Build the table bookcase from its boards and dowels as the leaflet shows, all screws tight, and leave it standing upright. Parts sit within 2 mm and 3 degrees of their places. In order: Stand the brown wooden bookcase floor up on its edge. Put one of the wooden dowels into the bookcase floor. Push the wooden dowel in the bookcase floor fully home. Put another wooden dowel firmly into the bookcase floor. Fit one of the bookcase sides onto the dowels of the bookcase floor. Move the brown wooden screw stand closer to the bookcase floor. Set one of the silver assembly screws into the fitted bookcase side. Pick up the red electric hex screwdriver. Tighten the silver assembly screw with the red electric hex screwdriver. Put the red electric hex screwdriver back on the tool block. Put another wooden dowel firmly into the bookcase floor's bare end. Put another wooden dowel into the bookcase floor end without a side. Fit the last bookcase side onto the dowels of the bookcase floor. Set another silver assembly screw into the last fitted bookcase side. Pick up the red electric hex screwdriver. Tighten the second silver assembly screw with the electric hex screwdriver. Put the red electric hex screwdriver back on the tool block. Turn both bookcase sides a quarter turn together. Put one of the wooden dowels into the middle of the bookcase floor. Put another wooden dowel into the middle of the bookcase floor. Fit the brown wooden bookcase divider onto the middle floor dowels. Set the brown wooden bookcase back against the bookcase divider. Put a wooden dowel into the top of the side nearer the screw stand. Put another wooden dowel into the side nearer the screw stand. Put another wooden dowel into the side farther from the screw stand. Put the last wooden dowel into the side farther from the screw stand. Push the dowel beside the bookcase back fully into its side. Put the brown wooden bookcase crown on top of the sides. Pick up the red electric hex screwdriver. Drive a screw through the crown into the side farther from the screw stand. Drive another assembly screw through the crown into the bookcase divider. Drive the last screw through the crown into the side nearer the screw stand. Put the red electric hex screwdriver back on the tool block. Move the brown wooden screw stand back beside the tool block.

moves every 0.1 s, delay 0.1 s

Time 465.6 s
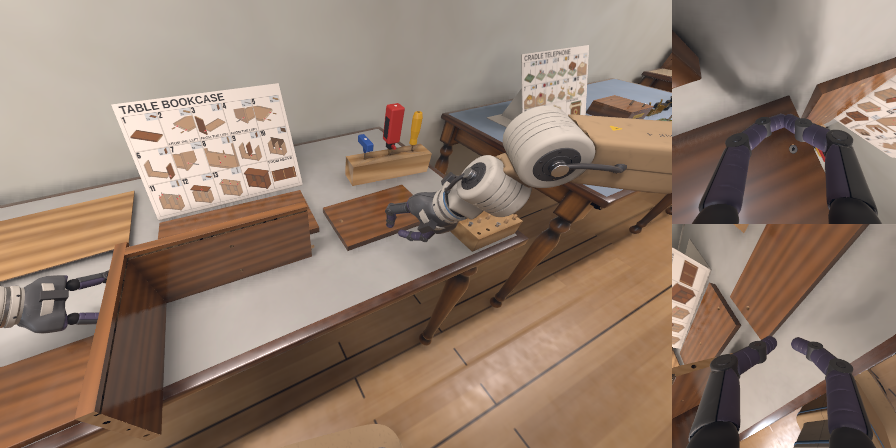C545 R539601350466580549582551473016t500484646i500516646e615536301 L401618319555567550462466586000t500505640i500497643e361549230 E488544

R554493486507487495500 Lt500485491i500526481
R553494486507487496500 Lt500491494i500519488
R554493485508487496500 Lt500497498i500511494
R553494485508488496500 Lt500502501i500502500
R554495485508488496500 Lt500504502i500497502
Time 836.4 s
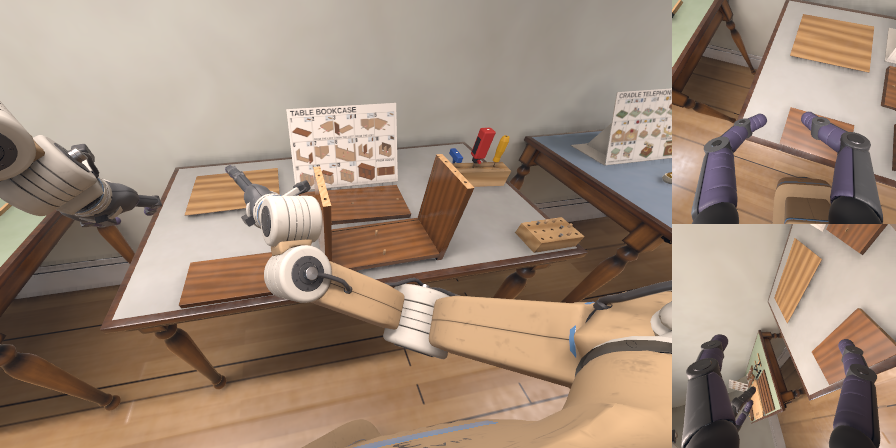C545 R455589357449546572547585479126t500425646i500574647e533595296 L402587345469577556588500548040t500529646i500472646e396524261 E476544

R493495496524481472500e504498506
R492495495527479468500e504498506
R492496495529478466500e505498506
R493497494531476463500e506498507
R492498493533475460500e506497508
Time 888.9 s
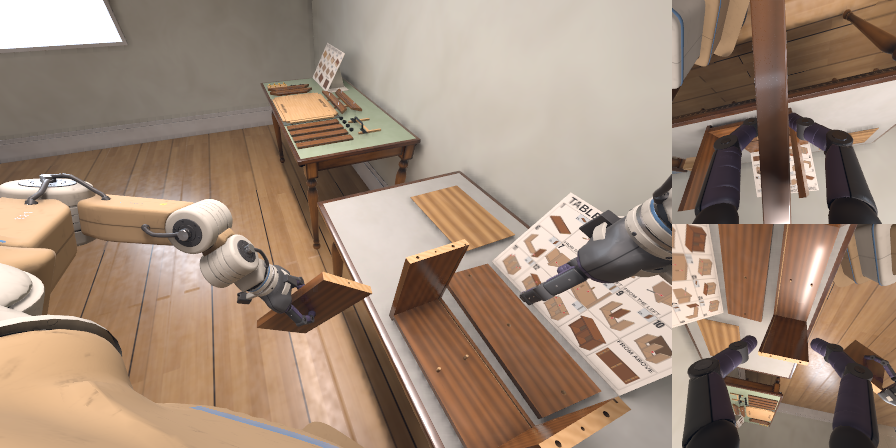C545 R577582303498597526411510455063t500460646i500540647e612511244 L491635323549586515483493598010t500510644i500483645e405567322 E528544

R500488482495505503500e499484490 L551494487501498490500
R499489483496505503500e499486490 L551495487501499490500
R499490484496505503500e499488492 L552494487502499490500
R498493487495505503500e498492495 L551495487502498489500
R496501496e495495501 L552496487502498488500
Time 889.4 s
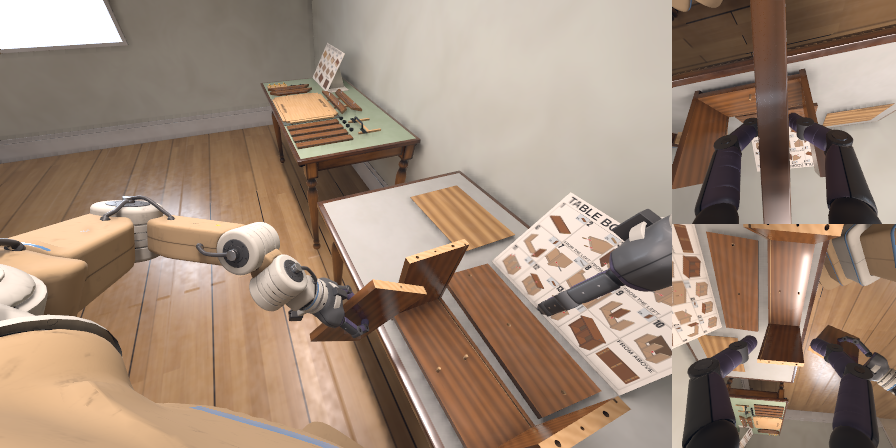C545 R577577295495598518407502464063t500460646i500540647e612504238 L520633317563575519479494598010t500510644i500483645e423580323 E528544

R495511506499501501500e492498507 L551496487502498488500
R495514511e491499510 L550496488502498488500
R494515511e491501511 L550497488502497487500
R495515511e491504513 L551498487502497485500
R495515511 L549498487503497484500
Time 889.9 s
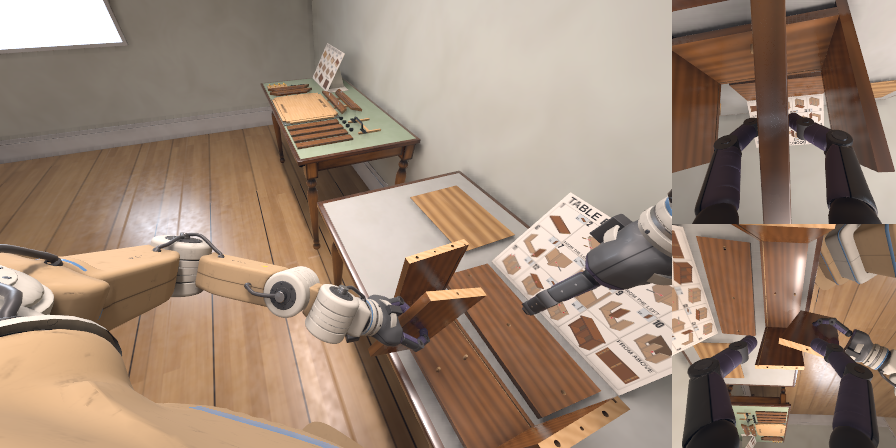C545 R574584299494599516406500465063t500460646i500540647e607504243 L548633311577559523473497596010t500510644i500483645e440594314 E528544

R495514511 L544498489503497483500
R495513510 L536500491503497483500
R495511509 L525504493503497486500
R496509507 L515509496502498490500
R496506505 L506512498502499495500
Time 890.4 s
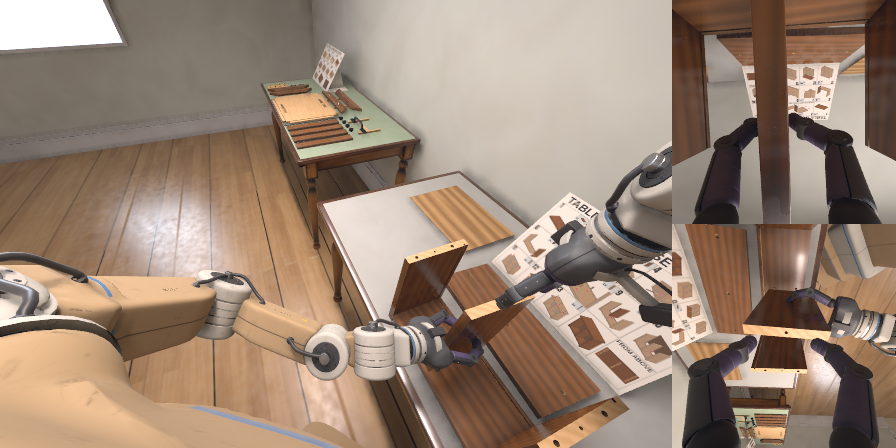C545 R572591305494598516406500465063t500460646i500540647e604508249 L568634307589536529468501595010t500510644i500483645e452601302 E528544

R497504503 L501513499e506502495
R498501501 L498508499
L498501500500500499500
hold
L499498499
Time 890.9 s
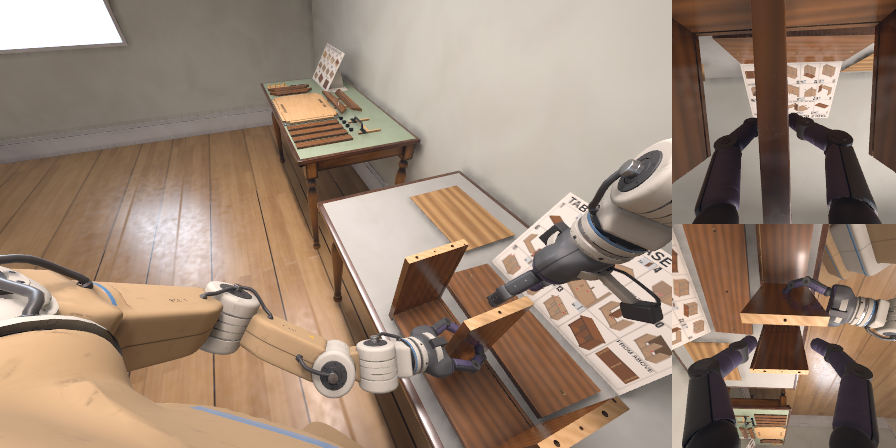C545 R571593306494598516406500465063t500460646i500540647e603509250 L570638307589533530468501595010t500510644i500483645e454602301 E528544

Lt500466478i500552456
L499498499
hold
hold
hold
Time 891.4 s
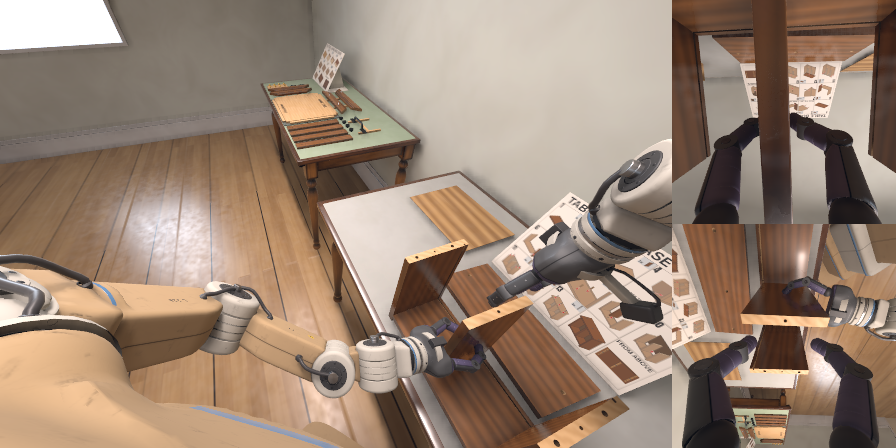C545 R571593306494598517406500465063t500460646i500540647e603509250 L570638307590533530468501595010t500511645i500483645e454602301 E528544

hold
hold
L498498500
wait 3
R499502499 L498499499
R499505499 L498500499
R498507499 L498501500
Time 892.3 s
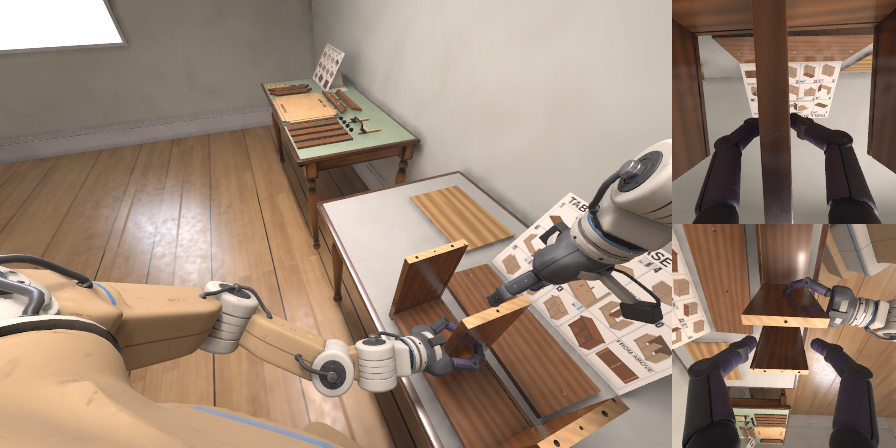C545 R571594306494598517406500465063t500460646i500540647e604510251 L569639307590533530468501595010t500511645i500483645e453602301 E528544

R498508499 L498500500501499501500
R499508499 L498501499
R499508499 L498501498
R499508499500500500500 L498501499
R498508499 L498501500
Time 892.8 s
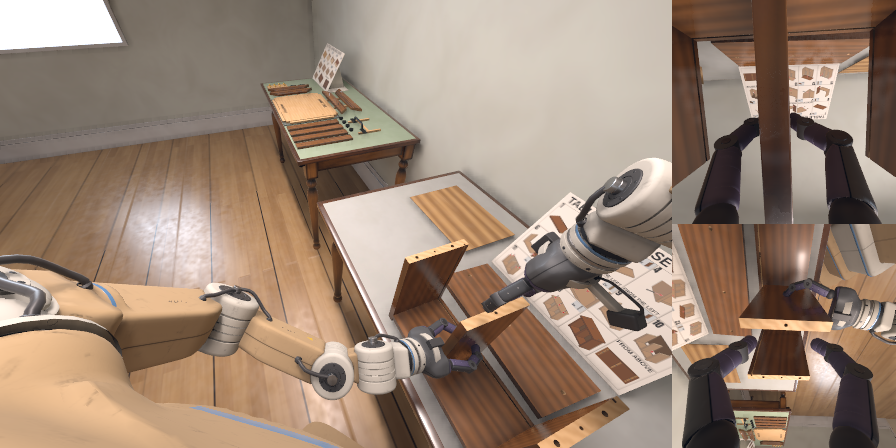C545 R571599307494598516406500465063t500460646i500540647e604513252 L569640307589533531467500594010t500511645i500483645e453603300 E528544

R498508499 L499501500
R499508499 L499501499
R499508499 L499501499
R499508499 L499500499
R499507499 L499500499
